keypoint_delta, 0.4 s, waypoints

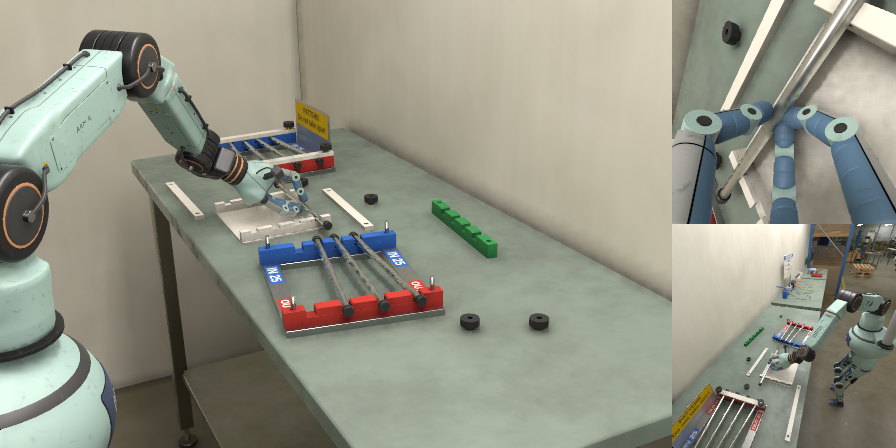R -106 600 1636, 72 61 32, -56 79 -24, 5, tips 0 -19 146, 5 3 146, -5 3 146. Base. Camera 623, -1 37 93, 100 4 0

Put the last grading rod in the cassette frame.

R500470480503496501497504499t500515493i482489486m518489486 B500500500
